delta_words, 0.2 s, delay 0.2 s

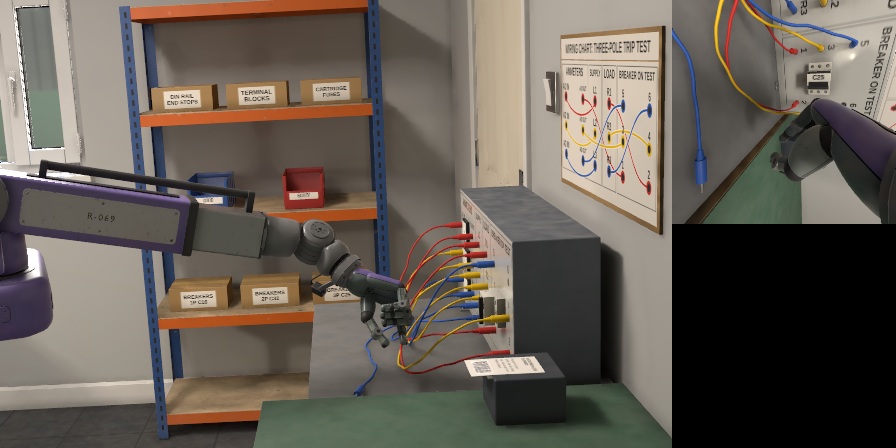R 77 495 1548, 15 74 -65, 96 4 27, 5, tips 15 30 122, 16 65 123, 6 37 87, -8 31 78, -18 32 70. Base. Camera 1391, -1 18 98, 100 5 0

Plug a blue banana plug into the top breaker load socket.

R left 47 down 43 away 1 cw 24t500500500i500500500m500500500r500500499l500500500
